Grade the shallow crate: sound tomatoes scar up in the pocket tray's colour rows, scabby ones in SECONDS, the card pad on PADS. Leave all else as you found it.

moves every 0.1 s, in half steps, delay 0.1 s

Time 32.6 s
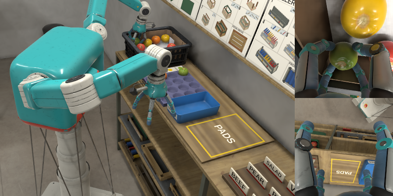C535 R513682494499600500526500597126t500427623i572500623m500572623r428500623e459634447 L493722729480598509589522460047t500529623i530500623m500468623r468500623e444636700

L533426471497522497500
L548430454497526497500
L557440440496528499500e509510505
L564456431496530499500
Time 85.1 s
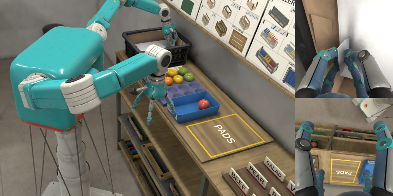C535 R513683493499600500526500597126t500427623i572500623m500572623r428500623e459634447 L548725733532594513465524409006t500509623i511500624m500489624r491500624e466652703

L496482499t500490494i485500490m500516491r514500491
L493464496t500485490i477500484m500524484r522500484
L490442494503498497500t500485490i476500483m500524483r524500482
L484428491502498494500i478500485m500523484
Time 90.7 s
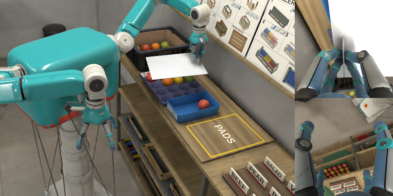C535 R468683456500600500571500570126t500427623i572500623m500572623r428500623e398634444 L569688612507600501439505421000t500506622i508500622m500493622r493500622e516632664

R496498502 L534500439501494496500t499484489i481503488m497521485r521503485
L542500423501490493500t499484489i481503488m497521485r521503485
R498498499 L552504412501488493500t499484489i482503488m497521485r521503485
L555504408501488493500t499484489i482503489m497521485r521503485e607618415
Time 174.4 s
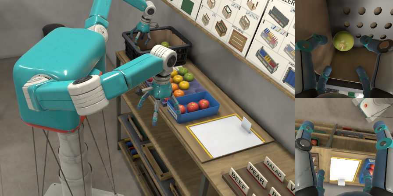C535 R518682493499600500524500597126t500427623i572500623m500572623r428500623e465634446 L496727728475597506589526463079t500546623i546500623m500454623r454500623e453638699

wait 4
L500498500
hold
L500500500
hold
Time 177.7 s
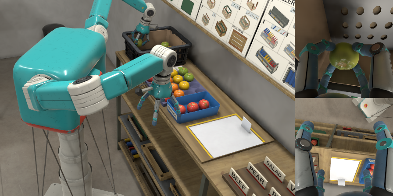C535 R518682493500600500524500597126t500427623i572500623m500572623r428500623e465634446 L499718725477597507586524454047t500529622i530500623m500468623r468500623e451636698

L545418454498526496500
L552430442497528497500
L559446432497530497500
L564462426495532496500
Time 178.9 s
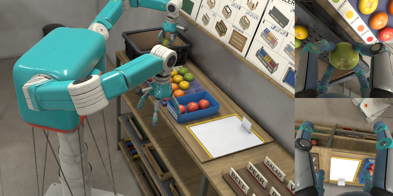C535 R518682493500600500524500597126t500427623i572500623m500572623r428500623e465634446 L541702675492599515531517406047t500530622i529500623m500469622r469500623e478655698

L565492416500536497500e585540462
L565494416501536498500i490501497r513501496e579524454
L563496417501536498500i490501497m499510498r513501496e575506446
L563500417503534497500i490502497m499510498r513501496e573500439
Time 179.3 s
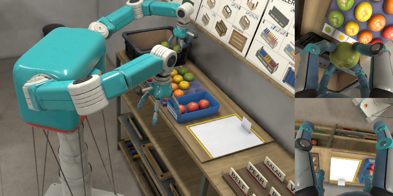C535 R518683493500600500524500597126t500427623i572500623m500572623r428500623e465634446 L554701659496598517508517402046t500530622i528500622m500469622r469500623e496661688

L563512420503534497500i490502497m499510498r513502496e566504438
L561528423503534500500i490502497m499511497r513502496e559508437
L556550435503532500500i490502497m499511497r513502496e548516444
L548568447504530498500i490502497m499511497r513502496e538530453
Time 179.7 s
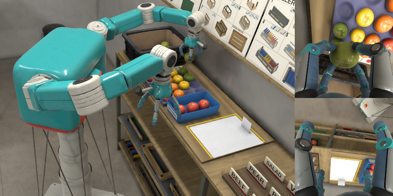C535 R518683493500600500524500597126t500427623i572500623m500572623r428500623e465634446 L568708643501598520483519403046t500530622i528500622m500469623r469500623e509663675

L536584465504528498500i490502497m499511497r513502496
L523590480501524498500i490502497m499510497r513502496
L512584492501518498500i490502497m498510497r513502496
L506574500501514498500i490502497m498510497r513502496
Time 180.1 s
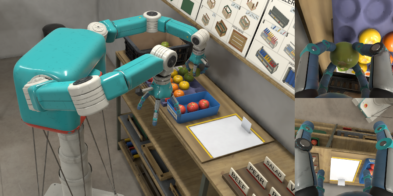C535 R518682493499600500524500597126t500427623i572500623m500572623r428500623e465634446 L574729637506597522465522409046t500530622i528500623m500469623r469500623e513672669

L502562501i490503497m498510497r513503496
L502550501500502500500t500492497i490503497m498510497r513503495
L502536501i490503497m498510497r513503495
L499524502i490503497m498510497r513503495
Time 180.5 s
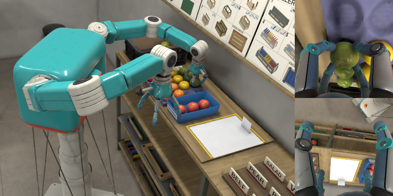C535 R518682493499600500524500597126t500427623i572500623m500572623r428500623e465634446 L575739638506597522463522410046t500529622i528500623m500469623r469500622e514677668

L499512502i490503497m498510497r513503496
Li490503497m498510497r513503496
Li490503497m498510497r513503496
Li490503497m498510497r513503496
Lt500494498i493502498m499507498r510502497
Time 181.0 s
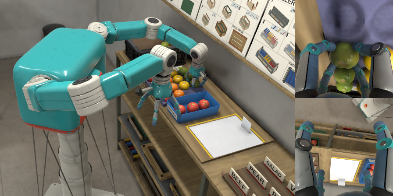C535 R518682493499600500524500597126t500427623i572500623m500572623r428500623e465634446 L575741638506597522463522410046t500529622i528500623m500469623r469500622e514678668

Lt500498499i498501499m500502499r503501499
L499498502t500501500i501500500m500499500r499500500
L499496502t500502500i502500500m500498500r498500500
L497492500t500503500i503500500m500497500r497500500
L497474500t500504500i504500500m500496500r496500500
L496452502t500512500i514500500m500488500r488500500
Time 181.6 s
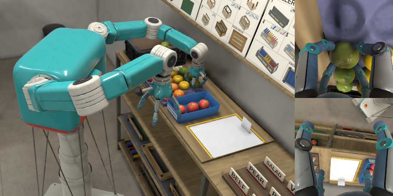C535 R518683493499600500524500597126t500427623i572500623m500572623r428500623e465634446 L575740638506597522463522410052t500533622i531500623m500466623r466500622e514677668

L493430505t500513501i514500501m500488501r489500501
L488416514
L481412531498500499500i506500500m500495500r496500500
L474416549498500496500t500502500r498500500
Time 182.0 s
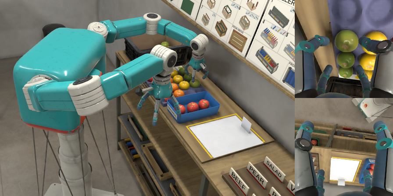C535 R518683493499600500524500597126t500427623i572500623m500572623r428500623e465634446 L573725640506597521463522410076t500545623i545500624m500455624r455500623e511669673

L467430569498502496500
L464446582497502497500
L463462589495500496500
L462476594497500495500
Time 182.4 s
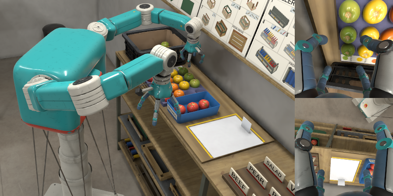C535 R518682493499600500524500597126t500427623i572500623m500572623r428500623e465634446 L567711655510598519463521410079t500547623i547500623m500453623r454500623e499662686

L461484598497500495500
L461488598497500495500
L462490596497502495500
L462490596495502493500
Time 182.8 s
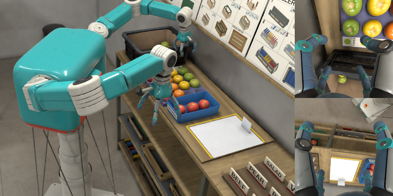C535 R518682493499600500524500597126t500427623i572500623m500572623r428500623e465634446 L557708679514598516464521409079t500547623i547500623m500453623r454500623e482656696

L461488598495500493500
L461488598497500495500
L461492598497500495500
L462496596497500495500
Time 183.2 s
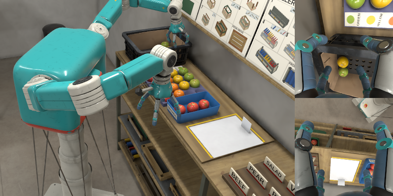C535 R518682493499600500524500597126t500427623i572500623m500572623r428500623e465634446 L550707697519597514464520409079t500547623i547500623m500453623r454500623e467649700

L463504598497500495500
L467514596495502496500
L473532590497502497500
L479550580498500496500
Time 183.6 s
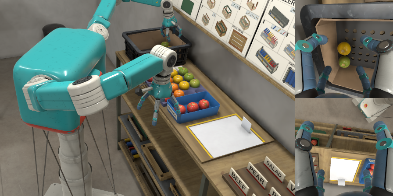C535 R518682493499600500524500597126t500427623i572500623m500572623r428500623e465634446 L543709718522597511464518409079t500547623i547500623m500453623r454500623e461646701

L489564562
L497568540
L503558521
L505542510
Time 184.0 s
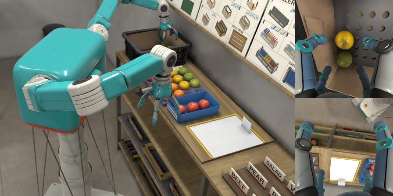C535 R518682493499600500524500597126t500427623i572500623m500572623r428500623e465634446 L542724731523597510464518408079t500547623i547500623m500453623r454500623e464650701

L503520503
hold
hold
L503516503498500499500t500496500i496500500m500504500r504500500
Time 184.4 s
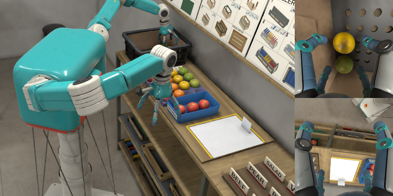C535 R518682493500600500524500597126t500427623i572500623m500572623r428500623e465634446 L542727731523597511464519408079t500547623i547500623m500453623r454500623e466651702

L507534504t500495500i495500500m500505500r505500500
L510542503t500495500i495500500m500505500r505500500
L510540503t500495500i495500500m500505500r505500500
L507532504t500495500i495500500m500505500r505500500
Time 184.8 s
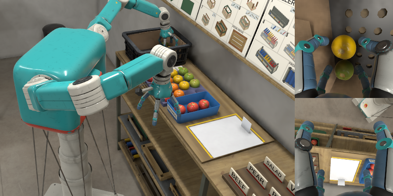C535 R518682493499600500524500597126t500427623i572500623m500572623r428500623e465634446 L544736732524597510465518408069t500541623i542500623m500458623r459500623e470656702

L506522502t500495500i495500500m500505500r505500500
L503510503t500495500i495500500m500505500r505500500
Lt500495500i495500500m500505500r505500500
L498498499t500495500i495500500m500505500r505500500
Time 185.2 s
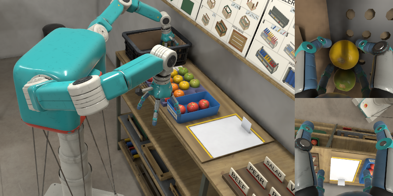C535 R518682493499600500524500597126t500427623i572500623m500572623r428500623e465634446 L545739732524597510465518408057t500535623i536500623m500464623r464500623e471658702

Lt500495500i495500500m500505500r505500500
Lt500495500i495500500m500505500r505500500
Lt500501500i499500500m500505500r500500499
Lt500498499i497500499m500502499r503500499
Lt500494498i492500498m500506498r508500498
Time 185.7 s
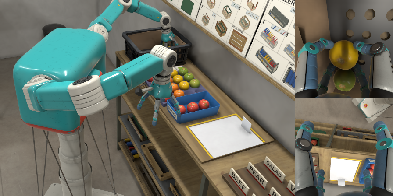C535 R518682493499600500524500597126t500427623i572500623m500572623r428500623e465634446 L545739732524597510465518408049t500532623i533500623m500469623r467500623e471658702

L497494500t500490497i487500496m500511496r514500496
L496476499t500489497i485500496m500513496r515500496
L493452496m500513496
L488428490i486500496
L487414481
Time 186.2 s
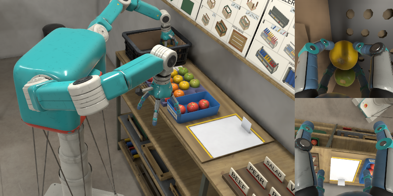C535 R518682493499600500524500597126t500427623i572500623m500572623r428500623e465634446 L544730731524597510464518408046t500530623i532500623m500470623r469500623e468653702

L488408471
L490406457
L494414439
L500428426
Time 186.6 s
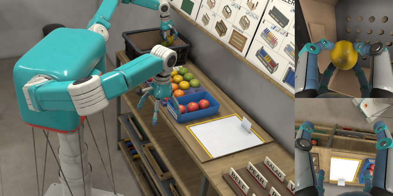C535 R518682493499600500524500597126t500427623i572500623m500572623r428500623e465634446 L542711721524597510465518408046t500530623i531500623m500470622r469500623e460645701

L508446414
L513460405
L514474401
L516484398497500500500
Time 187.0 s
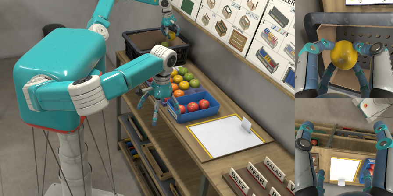C535 R518682493499600500524500597126t500427623i572500623m500572623r428500623e465634446 L545703701524597510465518408046t500530623i531500623m500470622r469500623e460643700

L518490397
L518492397
L519490398
L518490399e555522492
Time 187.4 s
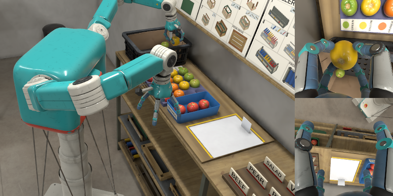C535 R518682493499600500524500597126t500427623i572500623m500572623r428500623e465634446 L548702681524597509465517408046t500530623i531500623m500470622r469500623e469649700

L516492398498502499500
L519490395498502499500
L518494397
L519492398497500500500
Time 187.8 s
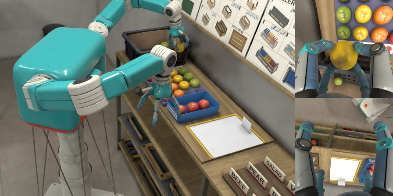C535 R518683493499600500524500597126t500427623i572500623m500572623r428500623e465634446 L553700656524597508464516408046t500530623i531500623m500470622r469500623e483654695

L518496399
L518504399
L519520401
L521538408
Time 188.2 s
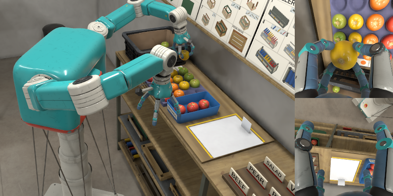C535 R518682493500600500524500597126t500427623i572500623m500572623r428500623e465634446 L558702634524597507464516408046t500530623i531500623m500470622r469500623e500660685

L520556422498500499500
L517572438
L515584458
L514588472
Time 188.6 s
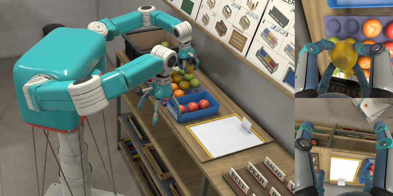C535 R518682493500600500524500597126t500427623i572500623m500572623r428500623e465634446 L562715620524597507464515408046t500530623i531500623m500470622r469500623e509669676

L510582485497500500500
L508572494i486501496r513501496
L505560497i486501496r513501496
L504550498i486501496r513501496
